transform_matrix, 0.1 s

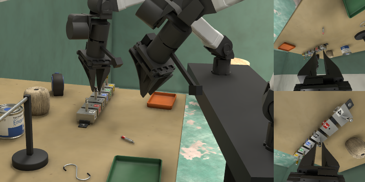R 497 -52 69, 15 -15 -98, 89 45 7, 18. L 355 178 139, 44 -44 -78, 71 70 0, 24. Camera 419 1121 461, -4 -95 -32, -100 2 4
right matrix: -0.425 0.893 0.148 0.497 0.883 0.445 -0.149 -0.052 -0.199 0.068 -0.978 0.069; gripper: 0.018
left matrix: -0.548 0.712 0.439 0.355 0.557 0.702 -0.443 0.178 -0.624 0.001 -0.782 0.139; gripper: 0.024

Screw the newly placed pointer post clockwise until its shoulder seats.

right matrix: -0.657 0.732 0.181 0.496 0.730 0.678 -0.092 -0.047 -0.190 0.072 -0.979 0.067
left matrix: -0.547 0.713 0.439 0.355 0.558 0.701 -0.444 0.178 -0.624 0.002 -0.781 0.139
